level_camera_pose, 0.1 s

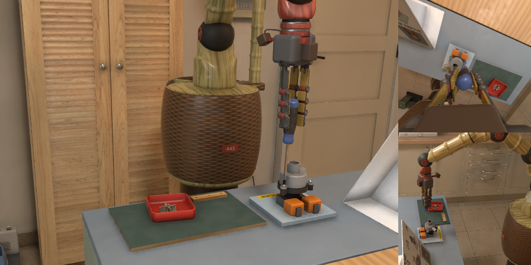R 204 209 934, 2 100 1, -68 1 -73, 32. Base. Camera 445, 0 26 97, 100 -2 0
R551552484502600501432501427032 B500500500

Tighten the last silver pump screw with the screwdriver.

R551553483502600500405501470021
